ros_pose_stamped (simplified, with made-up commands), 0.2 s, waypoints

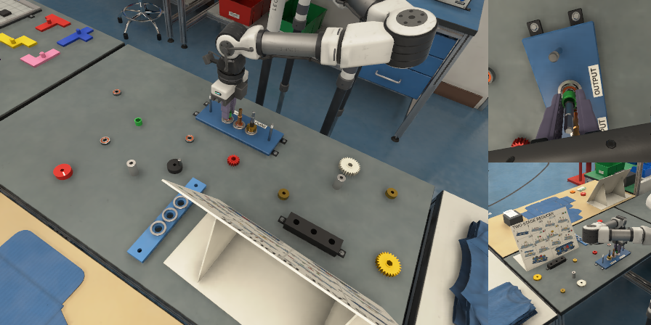R 562 -64 45, 0 -1 -100, -100 -1 0, 18. Base. Camera 1132 273 662, -56 -26 -79, -52 85 9
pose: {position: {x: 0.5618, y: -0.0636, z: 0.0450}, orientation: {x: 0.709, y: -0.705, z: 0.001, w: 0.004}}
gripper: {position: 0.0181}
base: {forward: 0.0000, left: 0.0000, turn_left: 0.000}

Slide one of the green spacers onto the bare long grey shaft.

pose: {position: {x: 0.5618, y: -0.0636, z: 0.0401}, orientation: {x: 0.709, y: -0.705, z: 0.001, w: 0.003}}
gripper: {position: 0.0000}
base: {forward: 0.0001, left: 0.0000, turn_left: 0.000}
